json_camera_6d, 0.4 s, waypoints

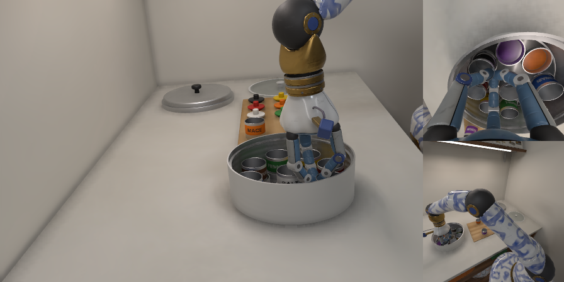R 171 61 743, 18 93 33, -89 1 46, 0, tips 0 -9 147, 4 4 144, -5 3 145. Base. Camera 388, -10 -92 -37
{"arm": {"position": [0.171, 0.061, 0.743], "rotation": [-0.427, 0.377, -0.822, -0.886, 0.007, 0.464], "gripper": 0.000, "thumb": [0.000, -0.009, 0.147], "index": [0.004, 0.004, 0.144], "middle": [-0.005, 0.003, 0.145]}, "base": [0.000, 0.000, 0.000]}

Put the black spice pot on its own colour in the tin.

{"arm": {"position": [0.171, 0.062, 0.742], "rotation": [-0.427, 0.375, -0.823, -0.886, 0.006, 0.463], "gripper": 0.000, "thumb": [0.000, -0.004, 0.144], "index": [0.002, 0.001, 0.143], "middle": [-0.002, 0.000, 0.143]}, "base": [0.000, 0.000, 0.000]}
